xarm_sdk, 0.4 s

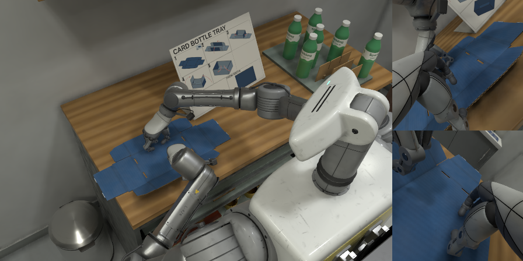R 684 41 3, 1 1 -100, -8 100 1, 17, tips 16 27 120, 18 74 120, 7 47 79, -11 44 70. L 531 33 45, 9 -3 -100, -96 26 -9, 34, tips 13 -13 124, 17 -79 123, 7 -47 80, -11 -43 71. Base. Camera -124 428 1115, 54 -38 -75, -56 -83 1
right.set_servo_cartesian([684.1, 41.1, 3.0, 179.7, 0.4, -175.7])
right.set_gripper_position(141)
right.move_thumb(16.1, 27.1, 119.5)
right.move_index(17.8, 74.2, 120.2)
right.move_middle(7.0, 47.0, 79.1)
right.move_ring(-10.5, 43.9, 70.4)
left.set_servo_cartesian([531.4, 32.9, 44.6, -174.8, -0.3, -105.3])
left.set_gripper_position(278)
left.move_thumb(13.4, -13.0, 123.9)
left.move_index(16.8, -79.1, 123.0)
left.move_middle(6.7, -47.2, 80.0)
left.move_ring(-10.7, -43.4, 71.4)
base.move(0.0, 0.0, 0.0)

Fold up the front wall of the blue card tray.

right.set_servo_cartesian([681.8, 38.7, -9.7, 180.0, 0.0, -175.6])
right.set_gripper_position(193)
right.move_thumb(15.2, 23.2, 121.8)
right.move_index(16.9, 77.4, 123.0)
right.move_middle(7.0, 47.0, 78.9)
right.move_ring(-10.5, 43.9, 70.1)
left.set_servo_cartesian([508.9, 34.1, 41.2, -174.5, -0.1, -105.7])
left.set_gripper_position(73)
left.move_thumb(17.2, -34.2, 118.8)
left.move_index(16.5, -78.7, 123.0)
left.move_middle(6.6, -47.3, 80.5)
left.move_ring(-10.7, -43.8, 71.4)
base.move(0.1, 0.0, 0.0)
